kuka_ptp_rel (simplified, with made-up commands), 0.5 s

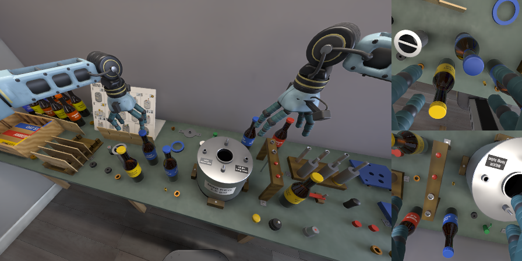R joints 139 56 -123 107 -63 92 133, 436 -259 1075, 0 1 -100, 0 100 1, 112, tips 19 -66 131, 19 66 131, -19 66 131, -19 -66 131. L joints 114 44 -113 83 -72 86 -53, 537 252 1000, 0 -1 -100, 3 -100 1, 74, tips 19 46 131, 19 -45 131, -19 -45 131, -19 45 131. Torso joints 666. Base. Head 0 45. Camera 135 0 1368, 70 0 -71, 0 -100 0

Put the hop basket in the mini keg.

R: PTP_REL {A1 -0.01, A2 -0.02, A3 0.01, A4 -0.08, A5 0.02, A6 0.02, A7 -0.05}
L: PTP_REL {A1 -6.81, A2 6.88, A3 -1.98, A4 -6.41, A5 -4.23, A6 -5.35, A7 -11.81}
L: GRIP(76.0)
